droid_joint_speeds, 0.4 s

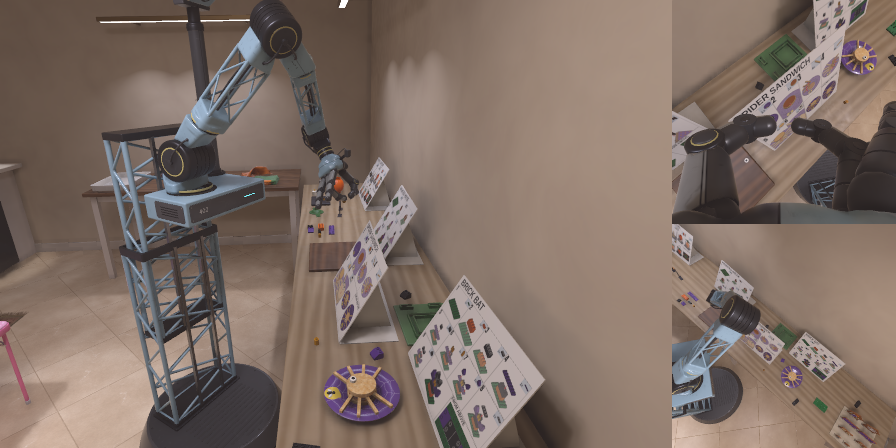R joints -8 41 63 132 91 -71 52, 453 367 382, 59 -14 -80, -19 -98 3, 18, tips 0 -22 158, 30 125 157, 0 19 160, -30 124 157. Torso joints 720. Base. Camera 1153 -839 792, -50 80 -34, 85 53 -2

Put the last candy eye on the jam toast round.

[-0.53, 0.43, -0.28, -0.26, -0.04, -0.19, 0.33, 0.88, 0.000, 0.000, 0.000, 0.000, 0.000, 0.000, 0.000, 0.000, 0.000, 0.000, 0.000, 0.000, 0.000, 0.000, 0.000, 0.000]
